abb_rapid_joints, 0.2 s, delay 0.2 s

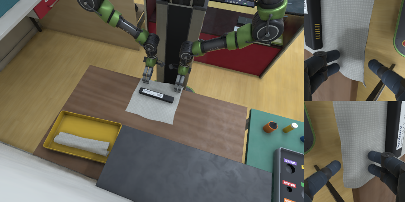R joints -92 -30 88 1 -58 94, 162 -112 -1, 63 -3 -78, 78 -4 63, 41, tips 0 -30 145, 12 29 146, -12 28 146. L joints -88 -27 87 1 -60 85, 169 80 0, 62 -3 -78, -78 4 -63, 44, tips 0 31 145, 12 -30 146, -12 -30 146. Torso joints 833. Base. Camera 763 120 902, -45 -16 -88, -29 96 -2
T_ROB_R: MoveAbsJ [-92.0,-30.2,87.9,1.2,-57.6,94.1], vmax, fine, tool0;
T_ROB_R: g_MoveTo 41.5;
T_ROB_R: Set_thumb [0.0,-29.9,145.0];
T_ROB_R: Set_index [11.5,29.0,146.4];
T_ROB_R: Set_middle [-11.5,28.4,146.0];
T_ROB_L: MoveAbsJ [-88.3,-27.2,86.8,1.5,-59.8,84.7], vmax, fine, tool0;
T_ROB_L: g_MoveTo 44.0;
T_ROB_L: Set_thumb [0.0,30.7,145.5];
T_ROB_L: Set_index [11.5,-30.3,146.1];
T_ROB_L: Set_middle [-11.5,-30.3,146.1];
Set_torso [832.8];
Set_base [0.0,0.0,0.0];

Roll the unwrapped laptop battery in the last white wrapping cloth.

T_ROB_R: MoveAbsJ [-87.4,-30.7,89.3,1.0,-58.5,89.5], vmax, fine, tool0;
T_ROB_R: g_MoveTo 25.9;
T_ROB_R: Set_thumb [0.0,-22.5,144.1];
T_ROB_R: Set_index [11.5,22.9,146.0];
T_ROB_R: Set_middle [-11.5,22.8,145.6];
T_ROB_L: MoveAbsJ [-84.4,-27.6,88.1,1.3,-60.8,81.0], vmax, fine, tool0;
T_ROB_L: g_MoveTo 26.7;
T_ROB_L: Set_thumb [0.0,22.6,143.7];
T_ROB_L: Set_index [11.5,-23.6,145.5];
T_ROB_L: Set_middle [-11.5,-23.0,145.6];
